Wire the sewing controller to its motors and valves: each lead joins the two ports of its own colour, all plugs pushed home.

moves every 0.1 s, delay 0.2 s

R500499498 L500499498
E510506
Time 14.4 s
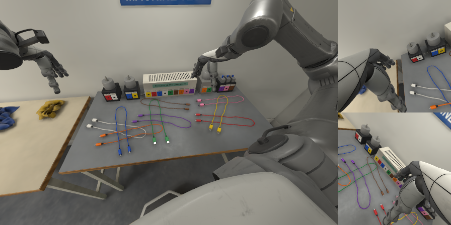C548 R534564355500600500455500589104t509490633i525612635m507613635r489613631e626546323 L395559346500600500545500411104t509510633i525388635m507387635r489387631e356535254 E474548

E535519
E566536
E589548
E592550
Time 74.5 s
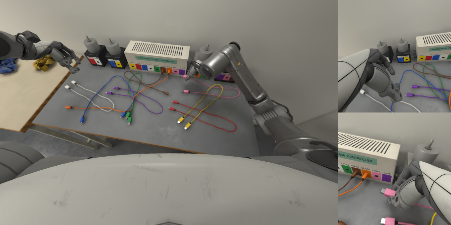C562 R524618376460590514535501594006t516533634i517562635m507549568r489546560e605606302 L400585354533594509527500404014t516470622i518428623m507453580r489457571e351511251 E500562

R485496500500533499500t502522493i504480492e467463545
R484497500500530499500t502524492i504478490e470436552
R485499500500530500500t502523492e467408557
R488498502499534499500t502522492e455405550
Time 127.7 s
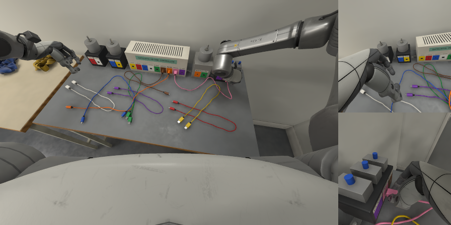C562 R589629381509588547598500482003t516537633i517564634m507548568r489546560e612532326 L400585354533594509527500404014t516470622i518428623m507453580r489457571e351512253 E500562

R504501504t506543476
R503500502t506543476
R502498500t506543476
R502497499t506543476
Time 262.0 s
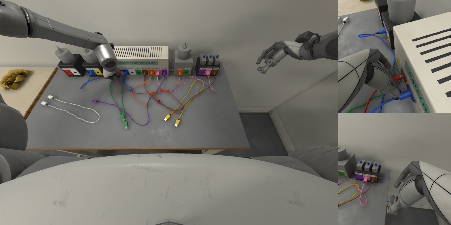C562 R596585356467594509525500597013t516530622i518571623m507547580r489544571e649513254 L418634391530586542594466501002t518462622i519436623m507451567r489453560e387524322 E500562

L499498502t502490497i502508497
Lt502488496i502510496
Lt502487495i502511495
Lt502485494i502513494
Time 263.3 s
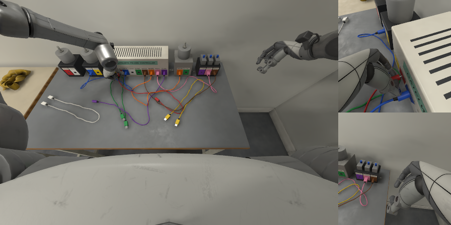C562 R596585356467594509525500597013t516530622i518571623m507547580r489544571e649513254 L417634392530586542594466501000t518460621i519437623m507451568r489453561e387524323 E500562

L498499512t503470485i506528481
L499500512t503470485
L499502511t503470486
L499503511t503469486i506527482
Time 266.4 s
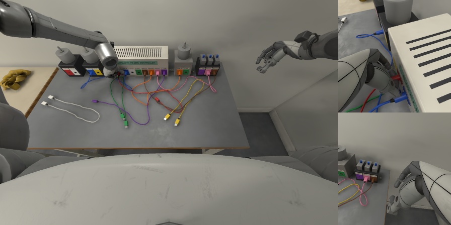C562 R596585356467594509525500597013t516530622i518571623m507547580r489544571e648513256 L417634395530586542594466501001t518462620i519438621m507451567r489453560e388525324 E500562

Lt504469485
Lt504469485
Lt504469485
Lt502476490i504521488
Lt501492498i502508497
Lt500501500i500501500
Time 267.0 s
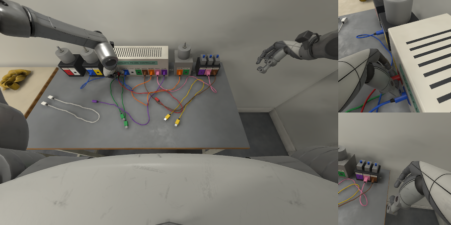C562 R596585356467594509525500597013t516530622i518571623m507547580r489544571e648513255 L417633394530586542594466501001t518462621i519438622m507451567r489453560e388524324 E500562

Li499500500
L499500502i499499500
Lt500499500
Lt500501500i500497500
Lt499504500i499494500m500501504r500501503
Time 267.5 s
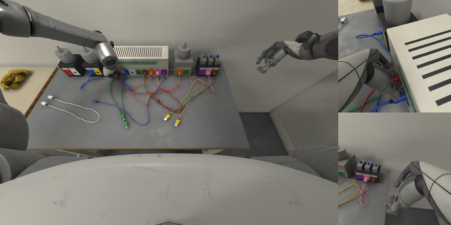C562 R596585356467594509525500597013t516530622i518571623m507547580r489544571e649513254 L417634394530586542594466501005t517465621i519437622m507451567r489453560e388524323 E500562

Lt499505500i499492500m500502507r500501505
Lt499504501i499495501m500501509r500501506
Lm500501508r500501506
Lt500500501r500501505
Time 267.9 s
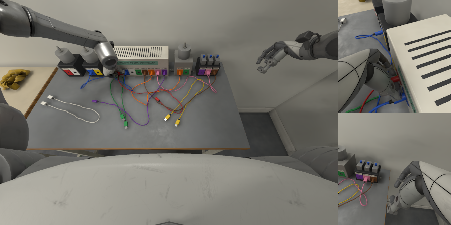C562 R596585356467594509525500597013t516530622i518571623m507547580r489544571e649513254 L417634394530586542594466501012t517469621i518430622m507453572r489454564e388524323 E500562

Lm500500503r500502505
hold
Lm500500501
L499498497
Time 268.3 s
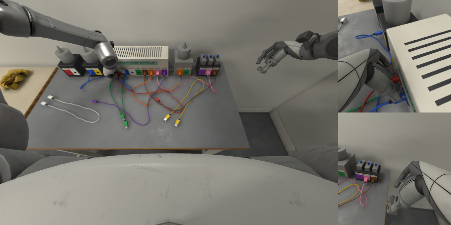C562 R596585356467594509525500597013t516530622i518571623m507547580r489544571e649513254 L417634394530586542594466501013t516470622i518429623m507453579r489456570e388524323 E500562

L498495494
L496491490
L494487485
L493483481
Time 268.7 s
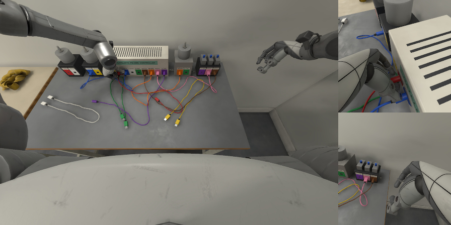C562 R596585355467594509525500597013t516530622i518571623m507547580r489544571e649513254 L417632393530586542594466501013t516470622i518429623m507453580r489457571e388524322 E500562

L493481479
L494483480
L495486484
L496492491
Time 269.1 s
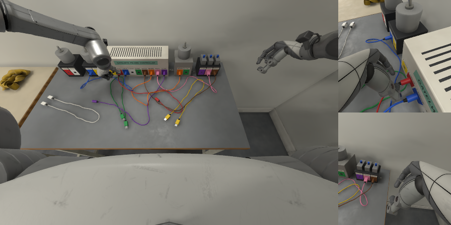C562 R596585356467594509525500597013t516530622i518571623m507547580r489544571e649513254 L414626385530586542594466501013t516470622i518429623m507453580r489457571e383518317 E500562

hold
hold
hold
L510491487
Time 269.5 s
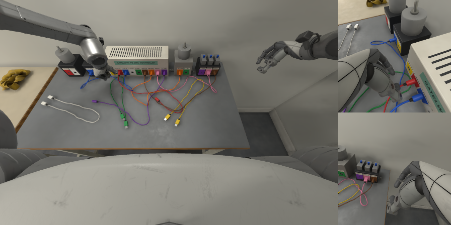C562 R596585356467594509525500597013t516530622i518571623m507547580r489544571e649513254 L413623382530586542594466501013t516470622i518429623m507453580r489457571e380515314 E500562

L522484475500499500500e507486500
L536482467499494502500e520484510
L548486464499488505500e536487523
L556491464498483507500e555495535
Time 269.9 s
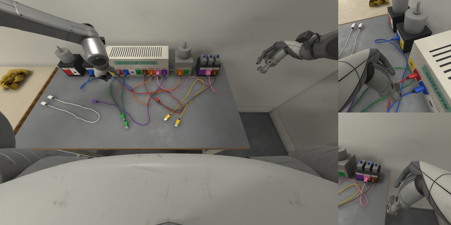C562 R596584356467594509525500597013t516530622i518571623m507547580r489544571e649513254 L419619376530586542594466502012t516470622i518429623m507453580r489457571e381512313 E500562

L560497467498479509500
L562501469497477509500
L562505470496476509500
L561508472495476509500
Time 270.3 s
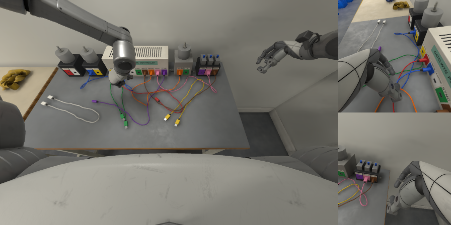C562 R596585356467594509525500597013t516530622i518571623m507547580r489544571e648513254 L441616363509588546593476527012t516470622i518429623m507453580r489457571e400509325 E500562

L560511473495477508500
L558512476495478507500e566531514
L553514478495480506500
L546514481495483505500
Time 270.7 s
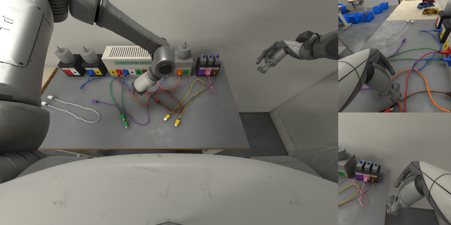C562 R596585356467594509525500597013t516530622i518571623m507547580r489544571e648513254 L465619351483591539581490558012t516470622i518429623m507453580r489457571e429518337 E500562

L538514483496487503500
L529513487498492501500
L521511489
L511506493500499499500
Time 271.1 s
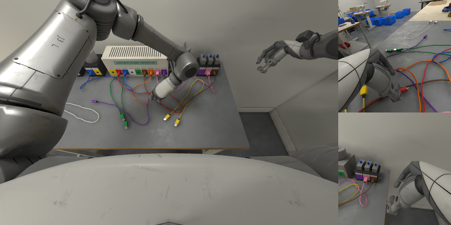C562 R595585356467594509525500597013t516530622i518571623m507547580r489544571e648513254 L483625344469591527566500575012t516470622i518429623m507453580r489457571e450531340 E500562

L504502496
hold
hold
hold
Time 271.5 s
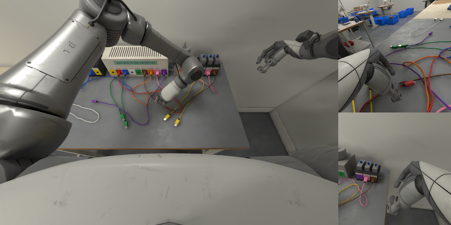C562 R595584356467594509525500597013t516530622i518571623m507547580r489544571e648513254 L487628342469591527565500576012t516470622i518429623m507453580r489457571e455535339 E500562

hold
L488509508500504500500
L479520516500507500500
L480527515500506500500
L486526510
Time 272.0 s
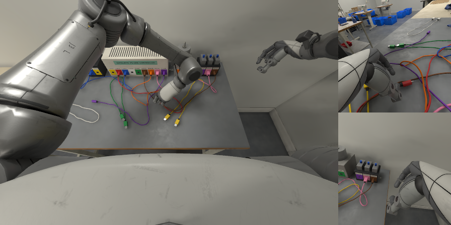C562 R595584356467594509525500597013t516530622i518571623m507547580r489544571e648513254 L484630344470591527567500574012t516470622i518429623m507453580r489457571e454535340 E500562

L493522504
L497516501501501500500
L499508499
Li500500501
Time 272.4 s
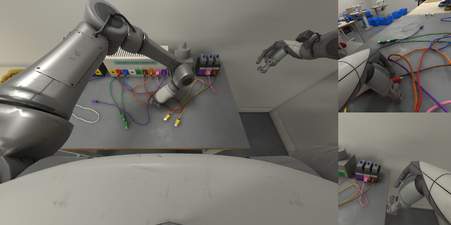C562 R596584355467594509525500597013t516530622i518571623m507547580r489544571e648513254 L480641348471591528570500571012t516469622i518429623m507453580r489457571e452542340 E500562

L499504499t500501501
hold
Lt500496500i500504500m500500499r500500499
Lt500490498i501509497m500500497r500500497
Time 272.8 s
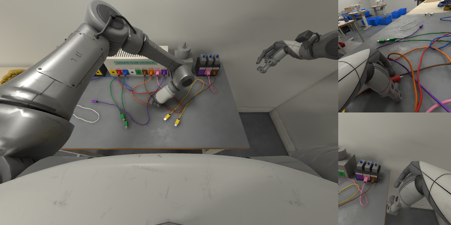C562 R596585356467594509525500597013t516530622i518571623m507547580r489544571e648513254 L480641349471591529571500571012t517469621i518429623m507453580r489457571e453543340 E500562

Lt501485496i502514495m500500496
Lt501487497i502512496r500500497
Lt501489498i502510497m500500497r500500497
Lt501489498i502510496m500500497r500500497
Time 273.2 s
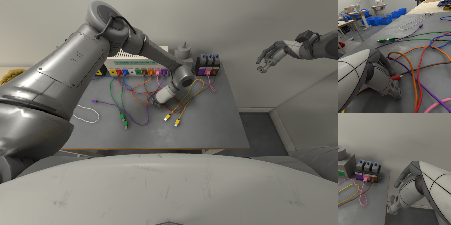C562 R595585356467594509525500597013t516530622i518571623m507547580r489544571e648513254 L480641349471591529571500571002t518463619i519436621m507453576r489457569e453543340 E500562

L498502499t501489498i502510496m500500497r500500497
Lt500488497i501511495m500500497r500499497
L498501499t500489497m500500497r500499497
L498496499t501489497m500500497r500499497
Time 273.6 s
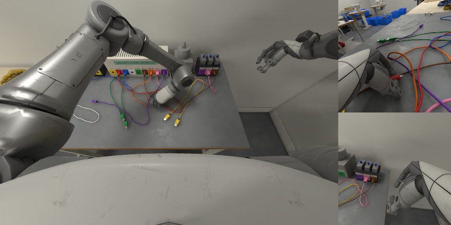C562 R595584356467594509525500597013t516530622i518571623m507547580r489544571e648513254 L480641349471591529571500571001t518462620i519436621m507453573r489457565e453543340 E500562

L498489499t501488497i502511496m500499497
L499478499t501490498i502510497r500499498
L499469499t500495499i501506498m500499498
L499463499t500496499i501505498m500499499r500498499
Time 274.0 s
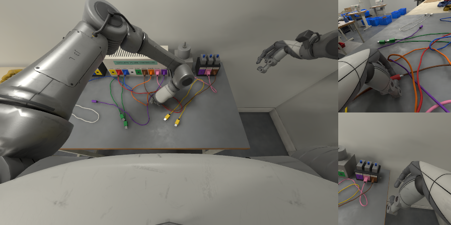C562 R595584356467594509525500597013t516530622i518571623m507547580r489544571e648513254 L480639348471591529571500571001t518461621i519436622m507453569r489456562e452542340 E500562

L499461499t500496499
L499463499t500494499i501506498
L499468499t500493498i501508497
L499481499t500491497i501509496
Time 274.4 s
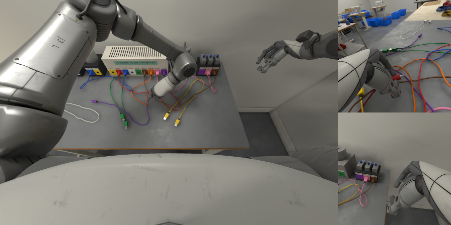C562 R596584356467594509525500597013t516530622i518571623m507547580r489544571e648513254 L480624348472591529571499571002t518462621i519436623m507452568r489454560e449531340 E500562

L499493499t501489496i502511495
L499499499t501488495i502512494
Lt501487495i503513493
Lt501487495
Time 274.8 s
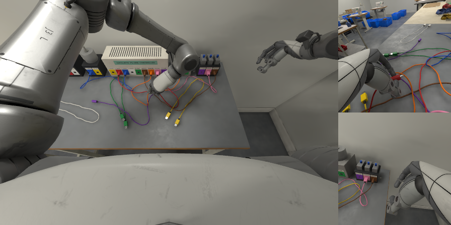C562 R596584356467594509525500597013t516530622i518571623m507547580r489544571e648513254 L480617348471591529571500571002t518462621i519436623m507452568r489453560e447525339 E500562

Lt501486495i503514493
Lt501486495
L499500499t501486495
Lt501486495
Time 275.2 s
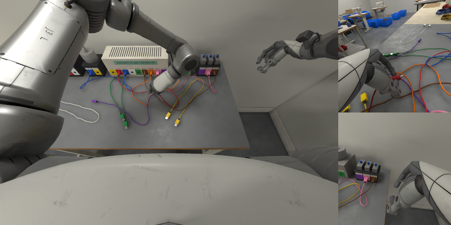C562 R596584356467594509525500597013t516530622i518571623m507547580r489544571e648513254 L480617348471591529571500571001t518461621i520436623m507452568r489453560e448525339 E500562

Lt501486495
Lt501486495
Lt501486495
B500504500
B501516500
B501532500
B502546500
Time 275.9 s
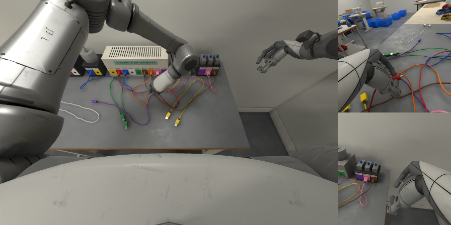C562 R595585356467594509525500597013t516530622i518571623m507547580r489544571e648513254 L480617348471591529571500571001t518461621i520436623m507452568r489453560e447525339 E500562

B502552500
Lt501491497i500509496 B502551500
Lt501495499i499505498 B501543500
B501529500
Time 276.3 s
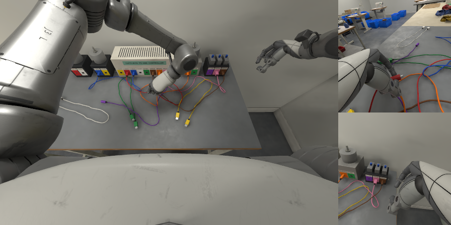C562 R595584356467594509525499597013t516530622i518571623m507547580r489544571e648513254 L479617348471591529571500571001t518461621i520436623m507452568r489453560e447525339 E500562

Li501506498 B500512500
hold
hold
hold
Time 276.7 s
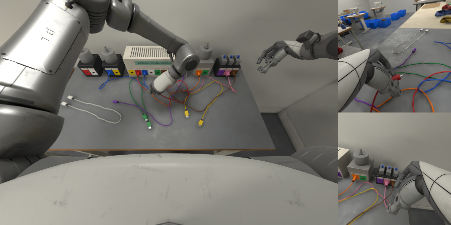C562 R596584355467594509525500597013t516530622i518571623m507547580r489544571e650513253 L481617348472591529571499571002t518462622i519435623m507452568r489453560e450525339 E500562

hold
hold
hold
hold
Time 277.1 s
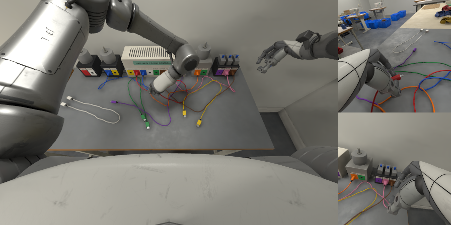C562 R595585356467594509525500597013t516530622i518571623m507547580r489544571e648513254 L480617348471591529571500571002t518462622i519435624m507452568r489453560e447525339 E500562

hold
hold
hold
L482499503500503500500
